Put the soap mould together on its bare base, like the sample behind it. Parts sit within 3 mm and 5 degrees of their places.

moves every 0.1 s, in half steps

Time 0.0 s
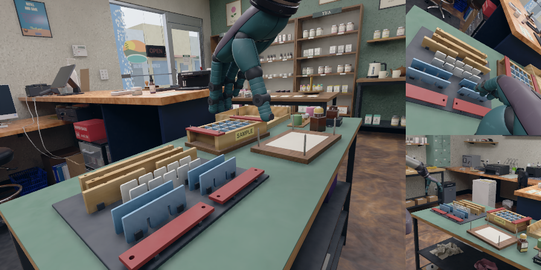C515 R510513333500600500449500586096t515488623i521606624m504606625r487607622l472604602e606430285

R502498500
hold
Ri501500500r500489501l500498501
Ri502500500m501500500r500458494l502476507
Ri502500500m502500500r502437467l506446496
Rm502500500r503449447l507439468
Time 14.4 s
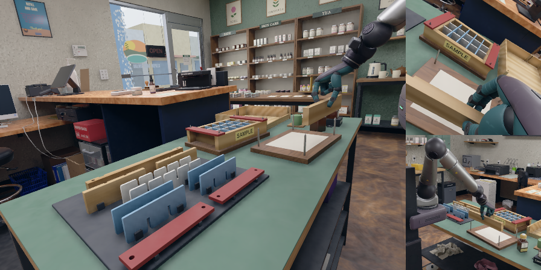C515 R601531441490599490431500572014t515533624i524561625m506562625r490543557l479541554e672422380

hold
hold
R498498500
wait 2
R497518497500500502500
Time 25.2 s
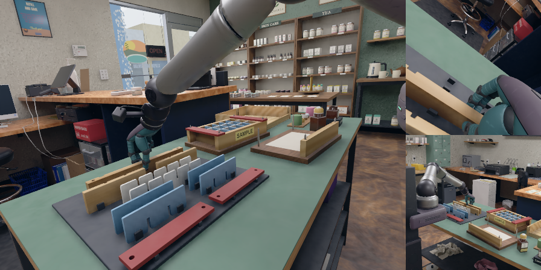C515 R449560402500600500426500568014t515532624i524561625m507561625r490540564l479539558e534465340

Rt501513496i499492498m499493497r500500497
Rr500500497l501501498
Rr500500497l500500498
hold
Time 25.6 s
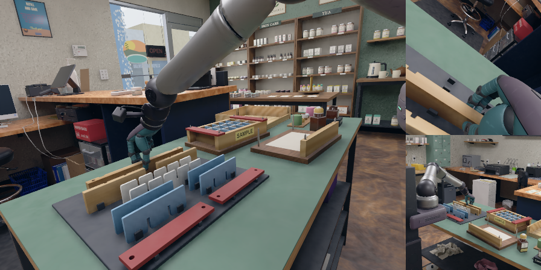C515 R449560402500600500426500568013t515532624i524560626m506561625r490540560l479540555e534465340

Rr500500497l500500498
hold
Rl501499501
Rl501500502
Rl501500502
Rl501499501
Rl501499501
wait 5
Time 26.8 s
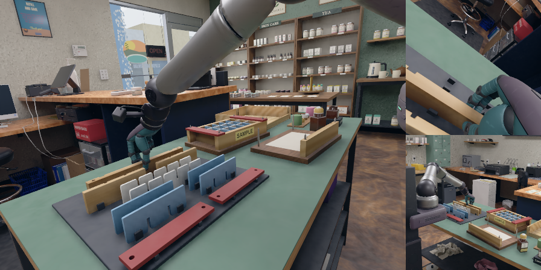C515 R449560402500600500426500568013t515532624i524560626m506561625r491540558l480538556e534465340

R502478500
R502454500
R502416500
R506386501500498500500
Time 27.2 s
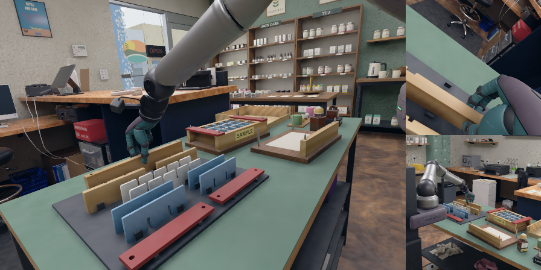C515 R449552402500600500426500568014t515532624i524560626m506561625r491540558l480538556e535462339

R513366505500492500500e529418498
R526366512500484500500
R544398524500472500500
R560438534498460500500
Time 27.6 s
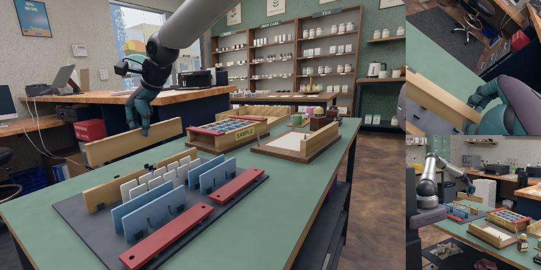C515 R453534404500600500420500560014t515532624i524560626m506561625r491540558l480538556e541447340

R571472541500452500500
R573488541500448500500
R573492539500446500500
R575494540500446500500
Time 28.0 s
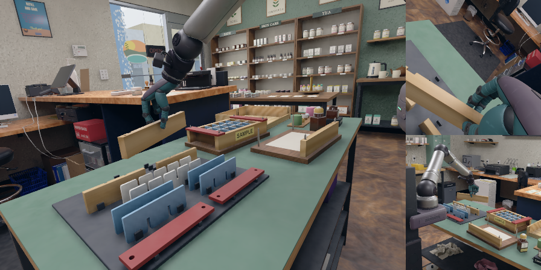C515 R464532411501600500407501536014t515532624i524560626m506561625r491540558l480538556e550432359

R575494540500446502500
R575494542500446502500e568472622
R575494542500444502500
R575494542500444502500
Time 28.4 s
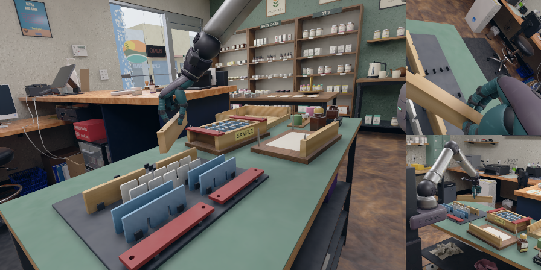C515 R476532417500600500400500507014t515532624i524560626m506561625r491540558l480538556e561426379

R575496542500446500500
R575494542500446500500
R575496542500446500500
R577496542500446500500
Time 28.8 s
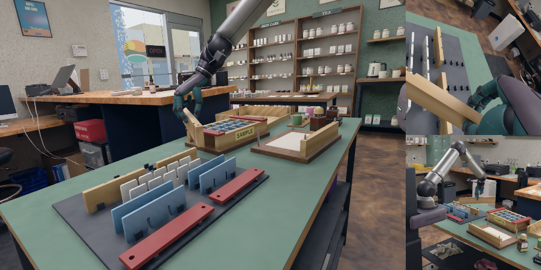C515 R487532424500600500402500478014t515532624i524560626m506561625r491540558l480538556e570425392

R576498544500446500500
R577498542498448500500
R577498542498448500500
R577498542498448500500e519522543
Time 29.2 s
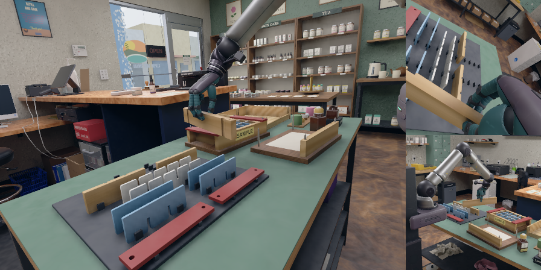C515 R499532430500600500413500451014t515532624i524560626m506561625r491540558l480538556e575427401

R574498544500446500500e515524540
R575498542500446500500e514526538
R575498542500446500500e514528538
R575496542500448500500e512528536
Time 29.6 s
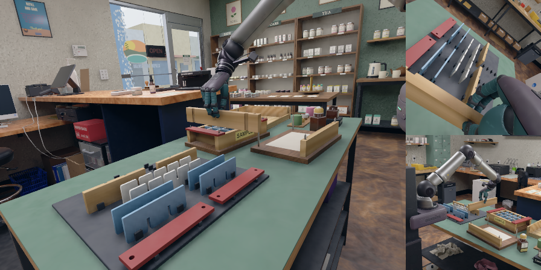C515 R511532437500600500431500427014t515532624i524560626m506561625r491540558l480538556e578431407

R575498542498448500500e510530535
R575498542500448500500
R575498542498448500500
R575498542500448500500
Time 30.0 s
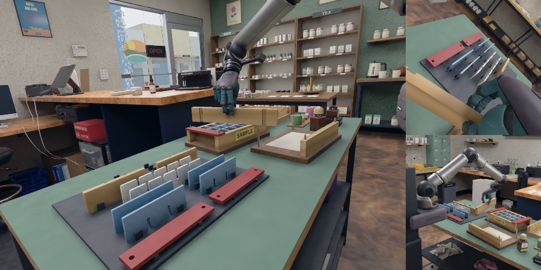C515 R522532444500600500455500411014t515532624i524560626m506561625r491540558l480538556e581435412

R575498540500446500500
R575498540500446500500
R575498540500446498500
R575498542500448498500
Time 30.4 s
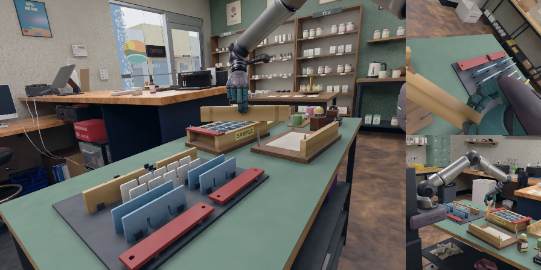C515 R534532450500600500483500402014t515532624i524560626m506561625r491540558l480538556e582439416

R575496542500448498500
R575498542500448500500
R575498542500446500500
R575498542500446500500
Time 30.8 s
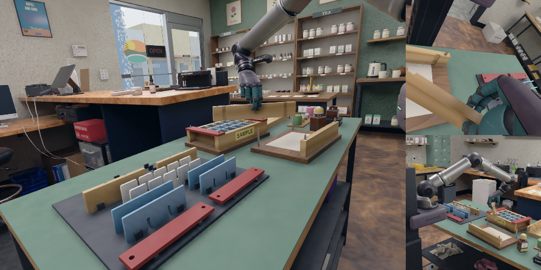C515 R546532457499600500512500401014t515532624i524560626m506561625r491540558l480538556e584442419

R573498539500446498500
R573496539500448498500
R574498537500448498500e532510522
R574498537498450498500e574522544
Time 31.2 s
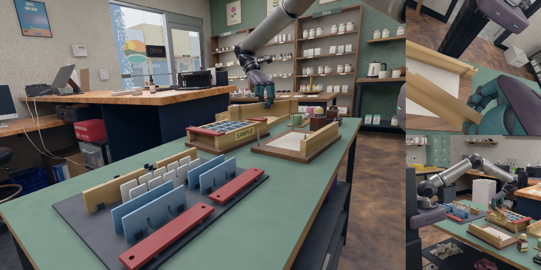C515 R557532463500600500540500408014t515532624i524560626m506561625r491540558l480538556e586443421

R570500536500450500500e609536560
R567500538500452500500e630560569
R559506536502458500500e625580563
R550518532502464500500e608598558
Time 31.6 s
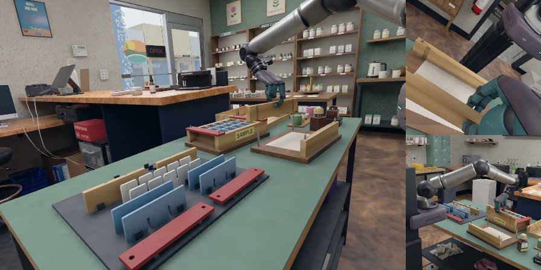C515 R568533469500600499562499421014t515532624i524560626m506561625r491540558l480538556e604451430

R534522522504476501500e577586540
R520516513502486500500e544558522
R507506506502494500500
hold
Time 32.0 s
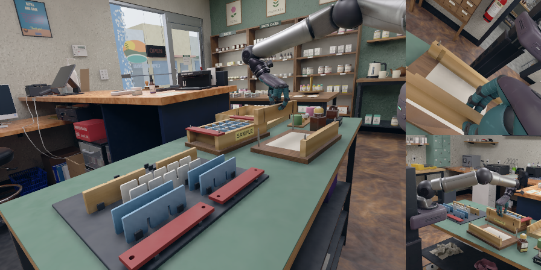C515 R571536472500600500568500427014t515532624i524560626m506561625r491540558l480538556e614461435

R500498498
hold
hold
R499500496502500498500
R497506493503502495500
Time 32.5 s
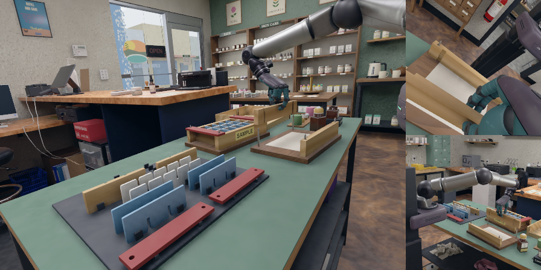C515 R571536472500600500568500427014t515532624i524560626m506561625r491540558l480538556e614462435

R497514493
R499522496
R500528498
R500526498
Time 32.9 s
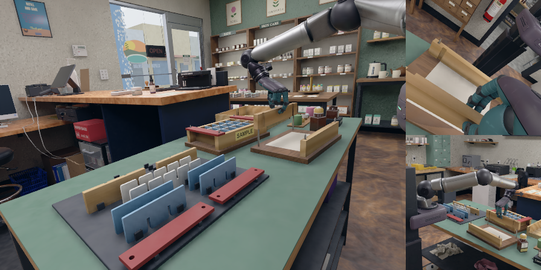C515 R571540471503600501568499426014t515532624i524560626m506561625r491540558l480538556e613463436

R500518498
hold
hold
hold
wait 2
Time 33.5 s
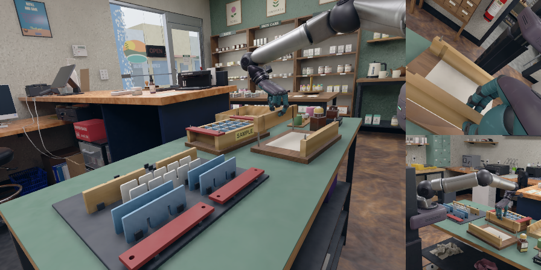C515 R571542471503600501568499426014t515532624i524560626m506561625r491540558l480538556e613464436

R501498496
R499498494
hold
hold
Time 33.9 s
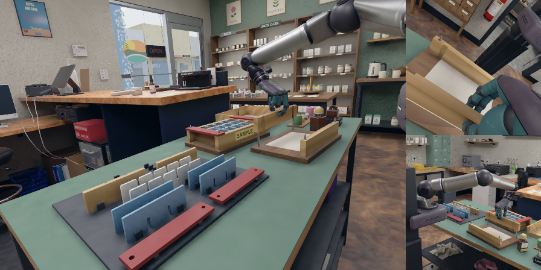C515 R571542471503600501568499426014t515532624i524560626m506561625r491540558l480538556e613464436

hold
R498518498
R499540496
R501560496
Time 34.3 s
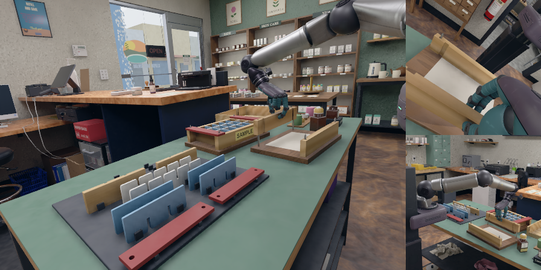C515 R570546471503600501568499426014t515532624i524560626m506561625r491540558l480538556e612466436

R501568496
R501562496e494540507
R501550496e497536505
R500532498
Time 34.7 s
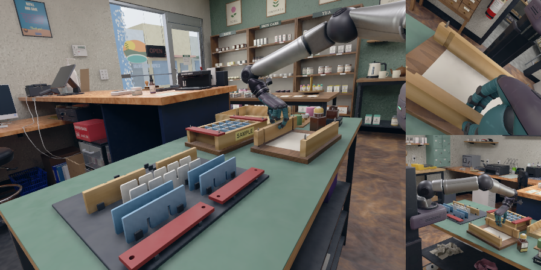C515 R571555471503600501568499426014t515532624i524560626m506561625r491540558l480538556e611471437

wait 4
Rt500507498i499496499m500497499l500499501
Rt500501500i500499500m500499500l500500501
Rt500498500i500502500m500502500l500501500
Rt500496500i500504500m500504500l500501500
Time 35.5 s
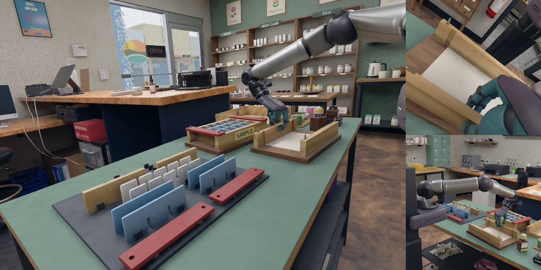C515 R571557471503600501568499426017t515530625i524562626m506562625r491540558l479539556e611473438

Rt500493500i500509500m500508500r500500502l500500501
Ri500507500m500506500r500500504l500500502
R501500496t500497500r500499504
Ri500500499r500500502l500500502
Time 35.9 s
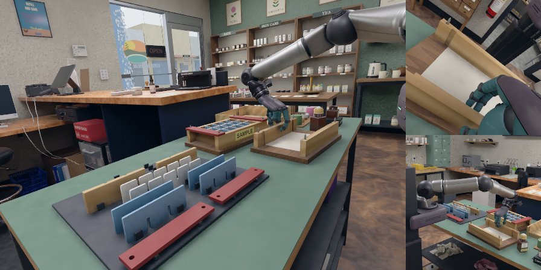C515 R570557471503600501568499426030t515525625i524569626m506569625r491539562l479539558e611473437

Rr500500502
R500498498r500500502
hold
Rr500500502l501501501
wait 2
R500470498t500503499m500499499r499501501
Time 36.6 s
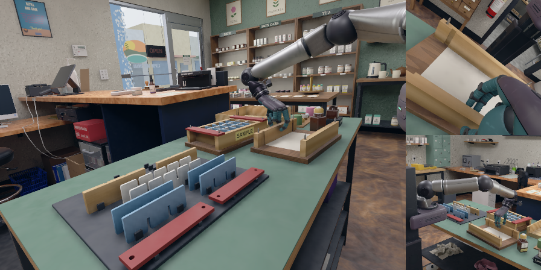C515 R570557471503600501568499426029t515525624i524568625m506569625r491539565l479539560e611473438

R499438496500502500500t500507499i499498500m500497499r499501499l500500499
R490408491500510500500t500502500i499500500m500499500r500501501l500499500
R479398485500520500500t500505499i499498500m500498500r500500499l500500499
R465420475500534500500t500499501i500498501m500499501r500500501l500500501
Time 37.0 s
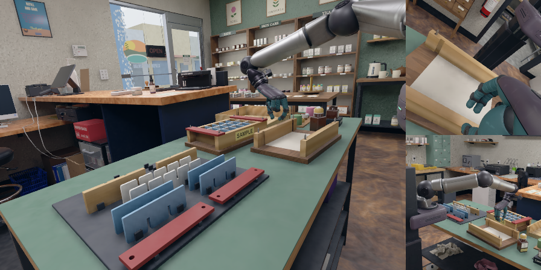C515 R568544469503600501563499422022t515530624i523567625m506567625r490540565l479539559e612467436

R454452469500544500500t500502500i500499500m500499500l500500499
R447480463500550500500t500498500i501499500l500500501e494508501
R443494462500552502500t500499500
R443498462500552502500
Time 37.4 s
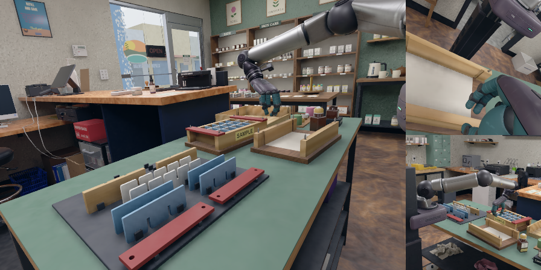C515 R560540464503600500540499409022t515529624i524566625m506566625r490540566l479539560e611465436

R443498462500554502500
R443498462500554502500
R443498462500554502500
R443498462500554502500
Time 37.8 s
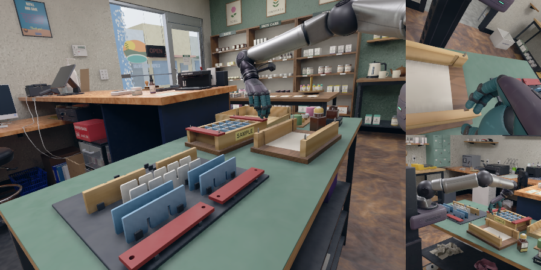C515 R551540459502600500512499401023t515528624i524566625m506566625r490540566l479539560e611466436

R443498462500554500500
R443498462500554500500
R443498462500552502500
R443498462500552502500e516494500
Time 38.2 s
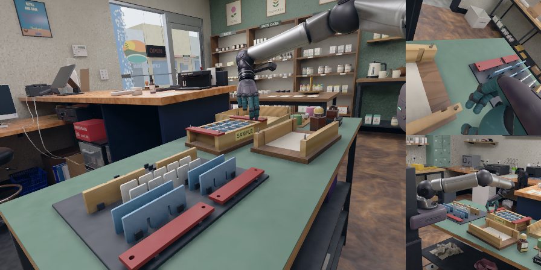C515 R541540453502600499483500402023t515528624i524566625m506566625r490540566l479539560e612465436

R445498461500554502500e520494501
R443498460500554502500
R443498460500554502500
R443498462502554502500
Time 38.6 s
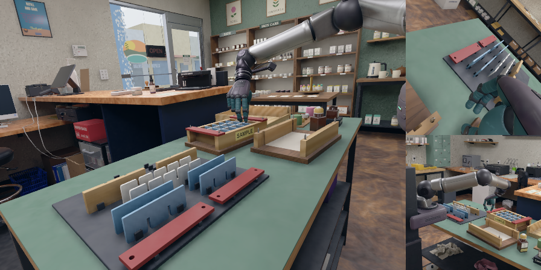C515 R532540447501600499455499411023t515528624i524566625m506566625r490540566l479539560e615463436

R445498463502552500500
R443498462502552500500
R443498462500552502500
R443498462500554502500
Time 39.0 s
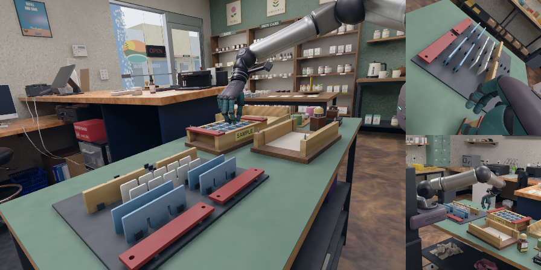C515 R523540442501600499431500428023t515528624i524566625m506566625r490540566l479539560e616459435

R443498462500554502500
R445498463502554500500
R443498460502554502500
R445498461502554502500
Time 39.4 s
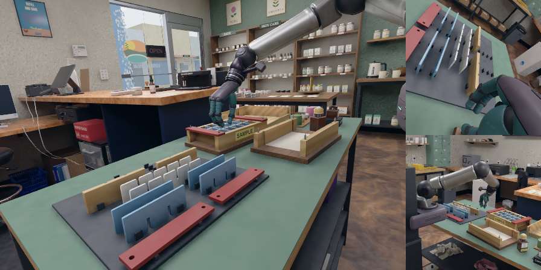C515 R514540436501600499413500451023t515528624i524566625m506566625r490540566l479539560e614452432

R443498460500552502500
R445498463500552500500
R443498462500552500500
R443498462502554500500
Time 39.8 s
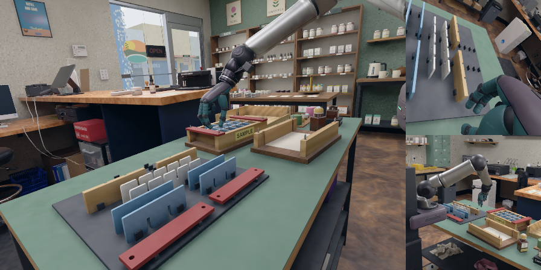C515 R504540430500600499402500478023t515528624i524566625m506566625r490540566l479539560e606443427

R443498462502554500500
R443498462502554500500
R445498463502554500500
R445498463502552500500
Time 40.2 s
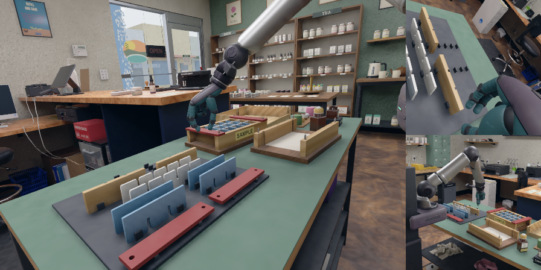C515 R495540425501600499400501508023t515528624i524566625m506566625r490540566l479539560e591432415

R445496463502552500500
R443496462502554500500
R443494464502554500500
R443494464502554500500
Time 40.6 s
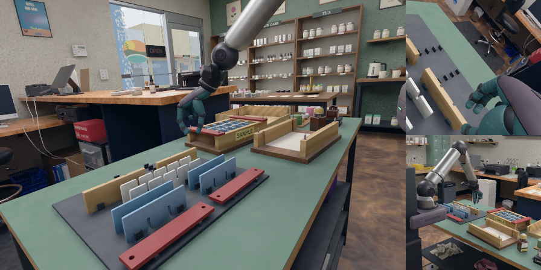C515 R486541419501600499407501536023t515528624i524566625m506566625r490540566l479539560e572425394

R443496464502554500500
R444506465502552500500
R446516465502550500500
R459540472502538500500
